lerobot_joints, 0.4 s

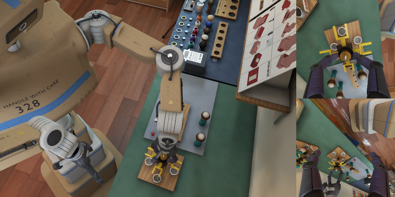R joints 114 0 -109 107 -54 10 33, 325 1 273, 6 21 -98, -97 25 0, 126, tips 0 -74 146, 0 74 147. L joints 89 23 -106 74 -73 3 156, 450 242 155, 0 0 -100, -97 -24 0, 36, tips 0 26 146, 0 -26 146. Torso joints 619. Base. Camera 661 -63 1151, -39 38 -84, 66 75 2
{"right_j1.pos": 113.9, "right_j2.pos": 0.4, "right_j3.pos": -109.2, "right_j4.pos": 107.0, "right_j5.pos": -54.2, "right_j6.pos": 10.2, "right_j7.pos": 33.4, "right_grip.pos": 100, "right_thumb_x.pos": 0.0, "right_thumb_y.pos": -74.5, "right_thumb_z.pos": 146.1, "right_index_x.pos": 0.0, "right_index_y.pos": 73.7, "right_index_z.pos": 146.7, "left_j1.pos": 88.5, "left_j2.pos": 23.1, "left_j3.pos": -105.8, "left_j4.pos": 74.0, "left_j5.pos": -73.4, "left_j6.pos": 2.9, "left_j7.pos": 155.6, "left_grip.pos": 29, "left_thumb_x.pos": 0.0, "left_thumb_y.pos": 26.5, "left_thumb_z.pos": 146.0, "left_index_x.pos": 0.0, "left_index_y.pos": -26.3, "left_index_z.pos": 146.3, "t1.pos": 619.1, "forward.pos": 0.0, "left.pos": 0.0, "turn_left.pos": 0.0}

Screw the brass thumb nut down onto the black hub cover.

{"right_j1.pos": 113.9, "right_j2.pos": 0.4, "right_j3.pos": -109.2, "right_j4.pos": 107.0, "right_j5.pos": -54.2, "right_j6.pos": 10.2, "right_j7.pos": 33.4, "right_grip.pos": 100, "right_thumb_x.pos": 0.0, "right_thumb_y.pos": -74.4, "right_thumb_z.pos": 146.1, "right_index_x.pos": 0.0, "right_index_y.pos": 73.6, "right_index_z.pos": 146.8, "left_j1.pos": 88.5, "left_j2.pos": 23.3, "left_j3.pos": -105.9, "left_j4.pos": 74.1, "left_j5.pos": -73.3, "left_j6.pos": 2.9, "left_j7.pos": 155.2, "left_grip.pos": 8, "left_thumb_x.pos": 0.0, "left_thumb_y.pos": 17.0, "left_thumb_z.pos": 146.0, "left_index_x.pos": 0.0, "left_index_y.pos": -19.1, "left_index_z.pos": 146.2, "t1.pos": 619.1, "forward.pos": 0.2, "left.pos": 0.1, "turn_left.pos": 0.0}
